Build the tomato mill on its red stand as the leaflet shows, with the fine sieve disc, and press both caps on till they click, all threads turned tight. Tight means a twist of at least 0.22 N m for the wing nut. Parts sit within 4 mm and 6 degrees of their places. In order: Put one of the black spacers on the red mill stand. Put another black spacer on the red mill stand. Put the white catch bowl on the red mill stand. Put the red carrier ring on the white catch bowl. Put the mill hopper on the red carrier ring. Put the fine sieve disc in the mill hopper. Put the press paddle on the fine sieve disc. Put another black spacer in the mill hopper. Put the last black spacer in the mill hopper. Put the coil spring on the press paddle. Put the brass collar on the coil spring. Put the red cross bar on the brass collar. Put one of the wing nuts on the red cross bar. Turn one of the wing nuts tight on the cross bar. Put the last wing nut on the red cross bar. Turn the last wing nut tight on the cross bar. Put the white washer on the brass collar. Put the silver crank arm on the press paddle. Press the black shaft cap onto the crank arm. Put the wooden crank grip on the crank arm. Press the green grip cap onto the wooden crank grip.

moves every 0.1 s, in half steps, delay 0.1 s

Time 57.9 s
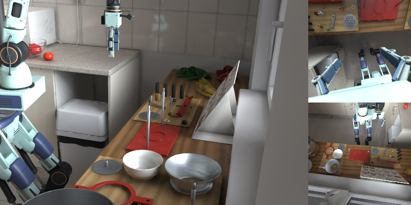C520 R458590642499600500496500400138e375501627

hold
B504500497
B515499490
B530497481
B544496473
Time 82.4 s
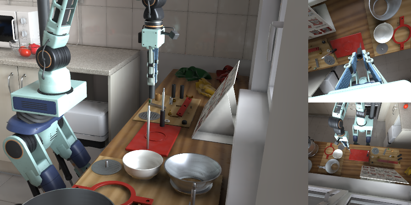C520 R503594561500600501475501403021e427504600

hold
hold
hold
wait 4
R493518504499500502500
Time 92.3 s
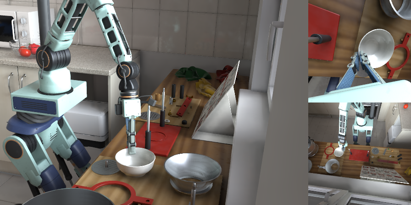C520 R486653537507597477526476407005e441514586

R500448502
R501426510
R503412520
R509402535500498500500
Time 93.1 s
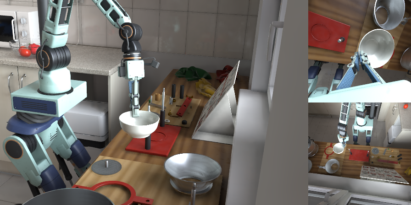C520 R488618549507597477529475408005e421503600

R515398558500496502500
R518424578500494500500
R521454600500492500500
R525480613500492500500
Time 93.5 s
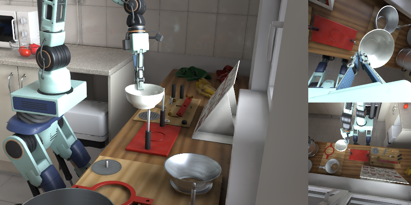C520 R492600564508597477532475409005e411500609

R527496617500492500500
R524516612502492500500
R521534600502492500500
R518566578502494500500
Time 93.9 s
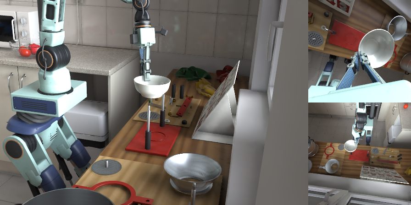C520 R497600588509597477538475411005e409499613

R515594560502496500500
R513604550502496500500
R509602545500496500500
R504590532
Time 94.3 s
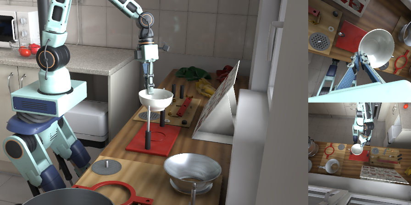C520 R500621602509597478541476412005e420501611

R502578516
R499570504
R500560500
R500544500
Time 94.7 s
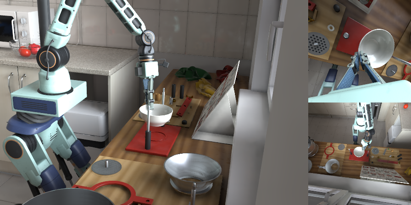C520 R501638605509597478542476412005e433505610

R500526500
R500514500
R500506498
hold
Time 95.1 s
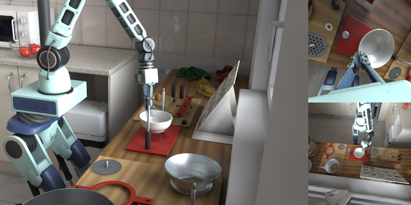C520 R501644605510597478542476412005e439508610

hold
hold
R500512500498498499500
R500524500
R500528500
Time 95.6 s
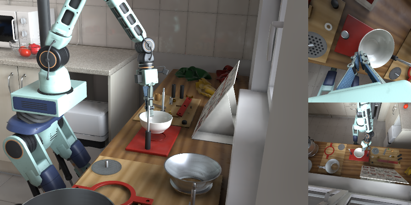C520 R501645605510597478542475413005e440508611

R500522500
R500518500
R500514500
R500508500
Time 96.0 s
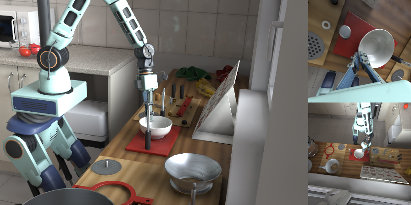C520 R501650605510597477542475413005e444510611

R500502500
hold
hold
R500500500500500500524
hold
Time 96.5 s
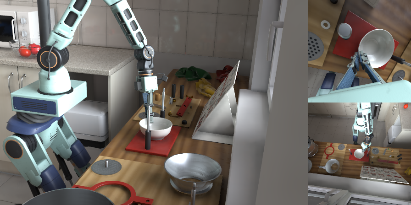C520 R501651605510597477542475413005e445511611

hold
R500498500
hold
hold
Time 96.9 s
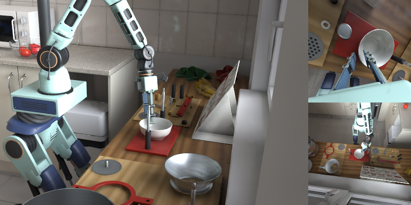C520 R501651605510597477542475413030e445511611

R499488504
R496466509
R494444500500502500500
R492432477502506500500
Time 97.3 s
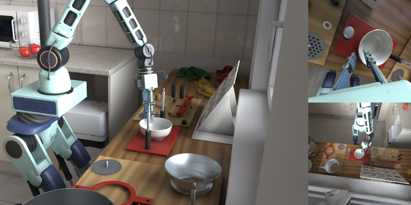C520 R500648606510597477542475413030e442509611

R490426453502510501500
R485418434503512503500
R483412424505514503500
R482410422505514503500
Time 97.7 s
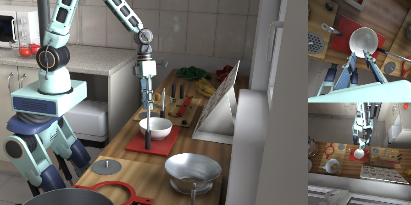C520 R498631596509597478537477410030e428503609

R483410418505514503500
R483414416504516501500
R481432408505518503500
R477462394505520503500
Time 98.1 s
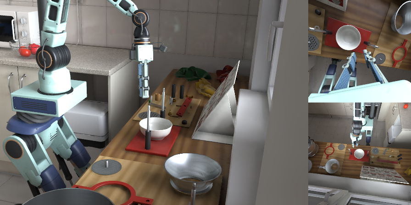C520 R494612579506598482526481405030e415500609

R477496384507520502500
R477524384507520502500
R479546392504520501500
R480560398504520501500
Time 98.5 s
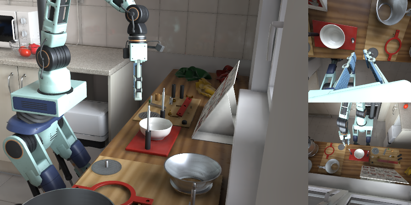C520 R489609555502599488512487402030e419502602

R479566402504518501500
R479568402504518499500
R477568401506518499500
R479568400506518499500e529542418
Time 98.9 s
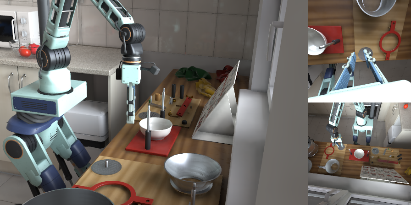C520 R485623534499600492498492400030e428507589

R479568402504518499500
R480568404504518499500
R483564407503516497500
R483556418503514497500
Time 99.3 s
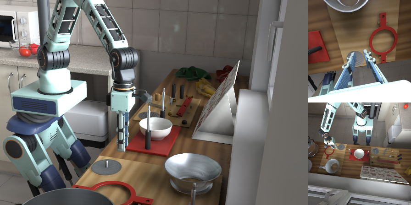C520 R480638512499600498484498401030e435518570

R487544441501512498500
R494534468
R499522488
R501512496
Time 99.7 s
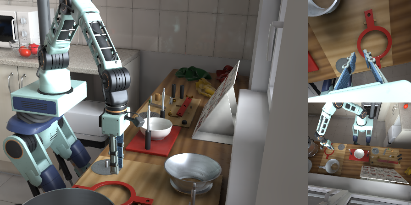C520 R477648498500600500476501403030e437528559

hold
R500502500500502500500
R500500500
R500500500500500500500
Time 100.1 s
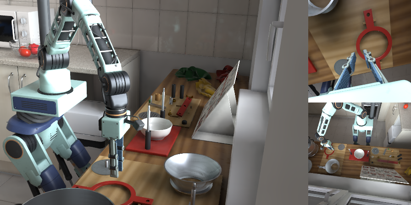C520 R477650498500600500475500403030e437529558

hold
R502510501500500500506
R507528502
R509540502
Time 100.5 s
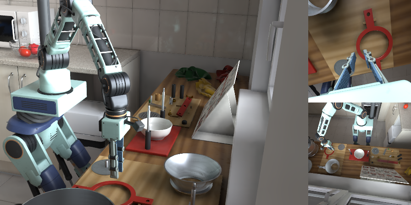C520 R477652498500600500475500403034e438530558

R506540500
R502532500500498500500
R500524502
R500514500
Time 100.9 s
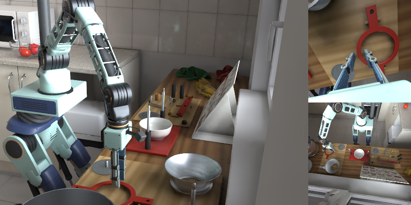C520 R478659498500600500476500403036e440534555

R500508500
R500504500
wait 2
R500500500500500500473
hold
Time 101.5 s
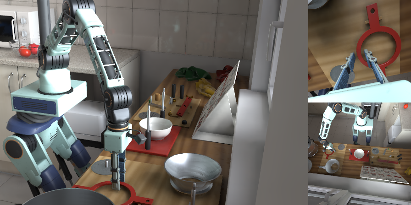C520 R479661498500600500476500403036e441535554

hold
hold
hold
hold
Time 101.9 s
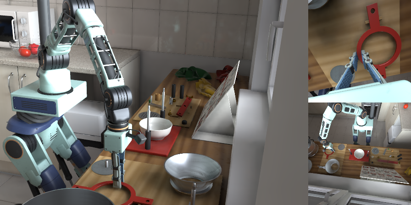C520 R479661498500600500476500403016e441535554

hold
hold
R502472508500504500500
R507444519500510500500
R519424543498522500500
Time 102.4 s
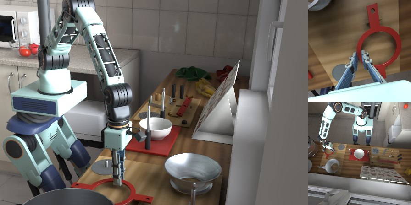C520 R479657499500600500474501404015e440534555

R530424569500532502500
R537422581500538500500
R536422584500542500500
R536424584500542502500
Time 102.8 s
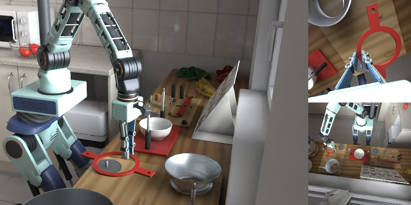C520 R485640514500600499450500413015e440522569

R538424585502542501500
R538424583500542500500
R538422585500542500500
R536424586502540500500
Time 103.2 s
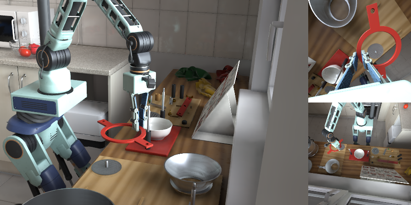C520 R493624533500600499425499434015e438513585

R538428585502542500500
R539442589500544500500
R543458598500548500500
R544478602502550501500
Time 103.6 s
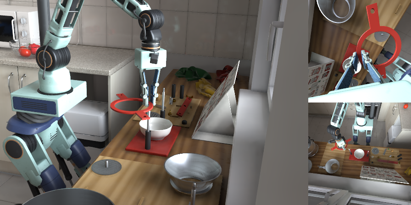C520 R502609552500600499407499462015e434507597

R544492602502552501500
R544504600500550500500
R541508599500550500500
R537510590502544500500
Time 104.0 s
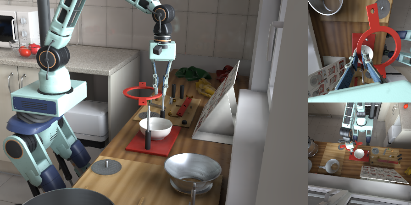C520 R512608575499600499400499500015e436507605

R531512573502536500500
R521514550502526500500
R513516528500514500500
R505512511
